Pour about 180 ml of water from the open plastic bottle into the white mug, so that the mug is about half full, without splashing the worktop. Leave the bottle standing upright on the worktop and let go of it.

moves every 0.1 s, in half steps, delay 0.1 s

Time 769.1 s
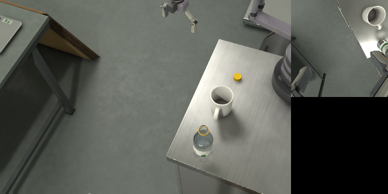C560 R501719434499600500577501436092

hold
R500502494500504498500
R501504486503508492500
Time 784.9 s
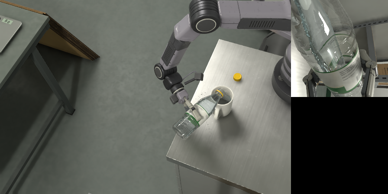C560 R509782385546526415513403478058

R502522502524500476500
R504516504526500474500
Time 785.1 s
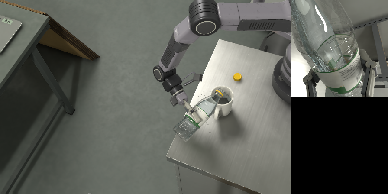C560 R510785385548529418505405469058

R504508504526500474500
R504502502524500474500
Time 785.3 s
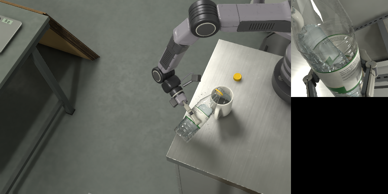C560 R510787386551532421495409460058

R502500500524500474500
R500500500526500474500
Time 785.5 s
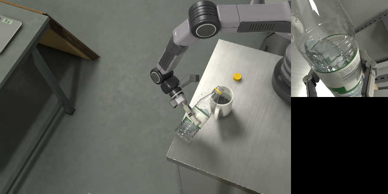C560 R510787386555534423486413452058

R500498500526500474500
R500498500526500474500
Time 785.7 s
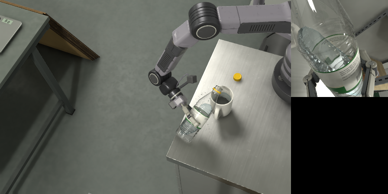C560 R510787386558536427478420444058

R500500500524500474500
R500500500524500472500
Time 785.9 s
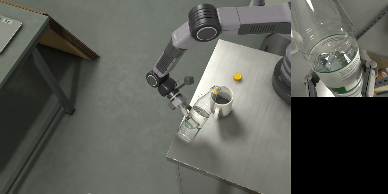C560 R510787386562536430470429436058

R498500500526500472500
R498498500524500474500
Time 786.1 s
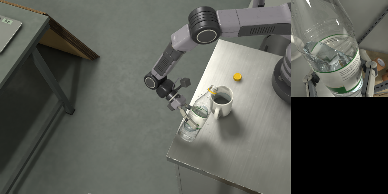C560 R510787386566536434463439430058

R500498500524500474500
R500500500526500474500
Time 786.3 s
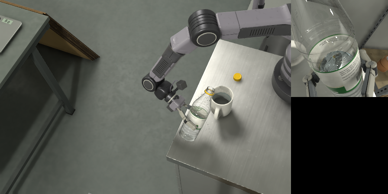C560 R510787386569535437457449425058

R500500500526500474500
R500500500524500474500
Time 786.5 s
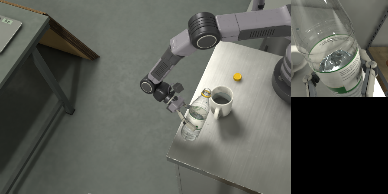C560 R510787386573534440453462421058

R500504500524500474500
R500510500526500474500
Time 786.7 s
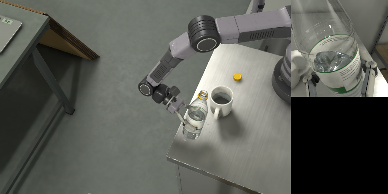C560 R510787386576532443450474418058

R500512500522500475500
R500514500517500479500
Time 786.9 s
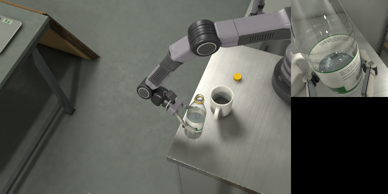C560 R510788386579529446448487416058

R500514500513500485500
R500512500509500491500
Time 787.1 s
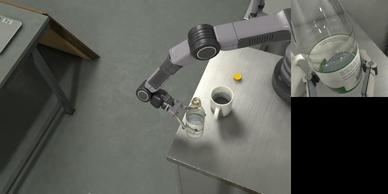C560 R510790386581527448447495415058

R500510500504500496500
R500508500
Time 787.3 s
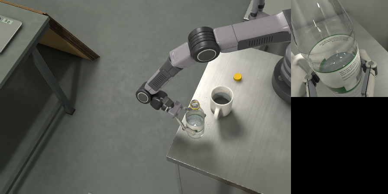C560 R510791386582526449447499415058

hold
hold
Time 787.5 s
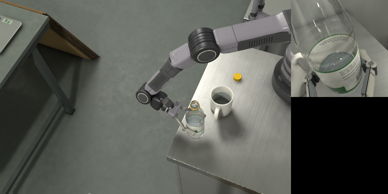C560 R510792386582526449447500415058

R500502500500500500500
hold
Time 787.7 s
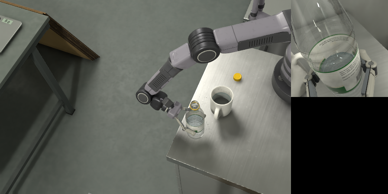C560 R510792386582526449447500415058

R500502500500500500534
hold
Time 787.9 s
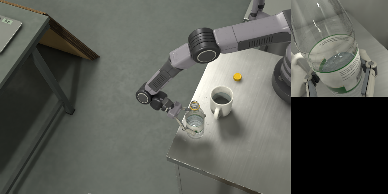C560 R510792386582526449447500415058

R500502500
hold
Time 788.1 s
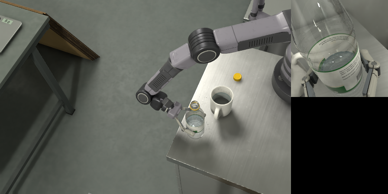C560 R510792386582526449447500415068

hold
hold
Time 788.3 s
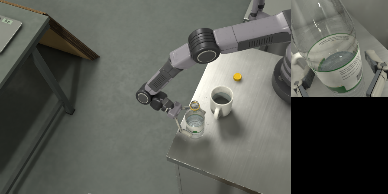C560 R510792386582526449447500415084

hold
hold
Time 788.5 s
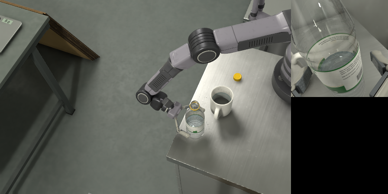C560 R510792386582526449447500415092

hold
R494498504
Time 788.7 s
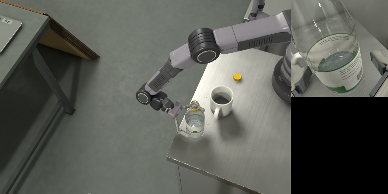C560 R510792386582526449447500415092

R485496509502500502500
R473486516504500506500
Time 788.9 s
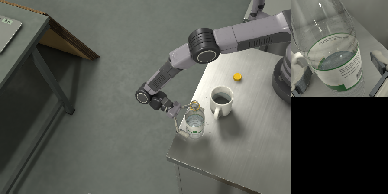C560 R509792387582526449447500415092

R458474525507500511500
R450458531511500517500
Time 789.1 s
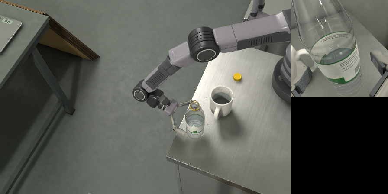C560 R506790389581529449447500415092

R450446531513500521500
R454438527514500523500
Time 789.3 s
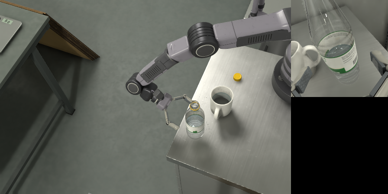C560 R501785392579537451447500415092

R462438524512500523500
R475448516511500519500
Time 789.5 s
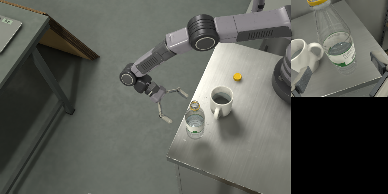C560 R496778395575546453447500415092

R485464511507500513500
R492480505504500506500
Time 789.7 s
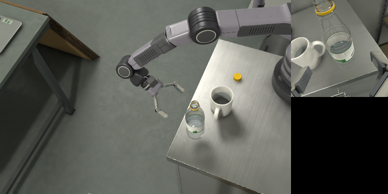C560 R494773396572553455447500415092

R496492502502500502500
hold
